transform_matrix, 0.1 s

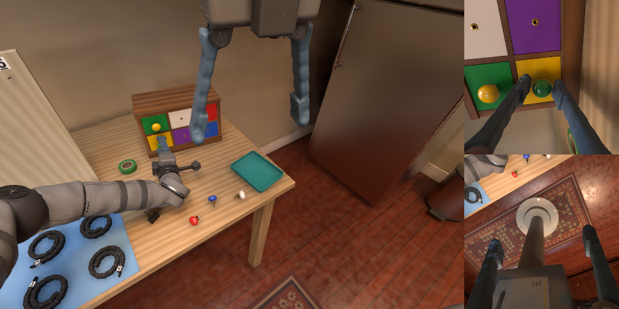R 327 -94 1255, 0 0 -100, 5 -100 0, 124. L 759 98 871, 98 15 -12, -15 23 -96, 34. Camera 100 -18 1430, 70 -16 -70, -22 -98 0
right matrix: 0.999 0.047 0.000 0.327 0.047 -0.999 0.000 -0.094 0.000 0.000 -1.000 1.255; gripper: 0.124
left matrix: 0.113 -0.149 0.982 0.759 -0.963 0.225 0.145 0.098 -0.243 -0.963 -0.118 0.871; gripper: 0.034

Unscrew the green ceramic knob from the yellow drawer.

left matrix: 0.113 -0.149 0.982 0.759 -0.964 0.222 0.145 0.098 -0.240 -0.963 -0.119 0.871; gripper: 0.022
